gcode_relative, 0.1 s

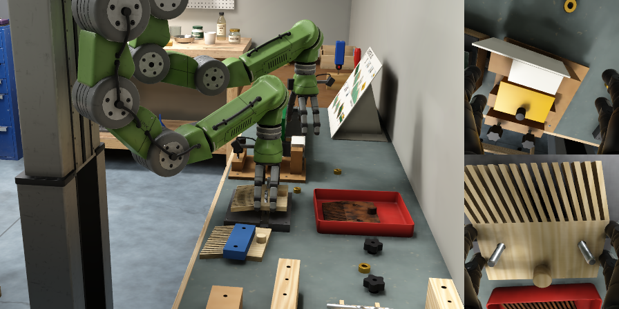R 366 78 52, 1 0 -100, 0 100 0, 126, tips 18 -75 145, 18 75 145, -18 75 145, -18 -75 145. L 443 407 144, 0 0 -100, 32 -95 0, 126, tips 18 74 147, 18 -74 147, -18 -74 147, -18 74 147. Base. Camera 444 -1295 620, -11 94 -32, 99 12 1

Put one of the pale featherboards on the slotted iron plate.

T1 G91 G1 X0.0 Y0.0 Z-2.0 A0.0 B0.0 C0.0 S119.0
